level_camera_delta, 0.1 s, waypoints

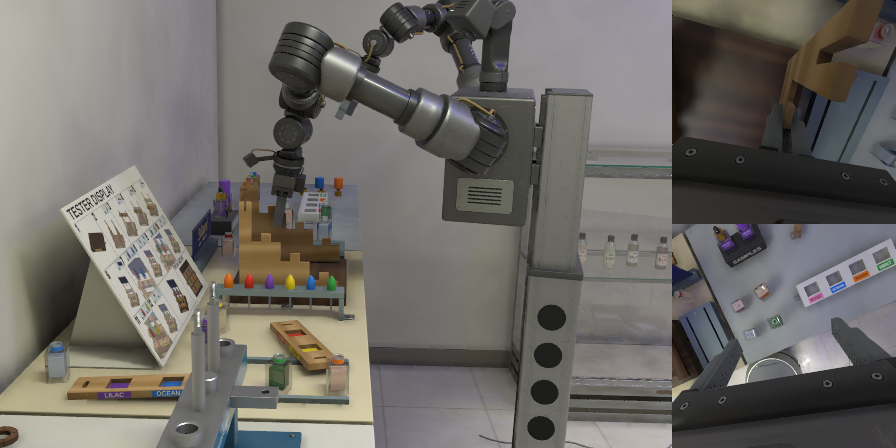R 30 197 2109, -41 91 10, 24 0 97, 110. L -122 400 1666, -16 98 9, 2 -9 100, 6. Base. Camera 529, 1 24 97, 100 -2 0

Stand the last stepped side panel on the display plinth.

R500499500500501500500 L498501500499499500495
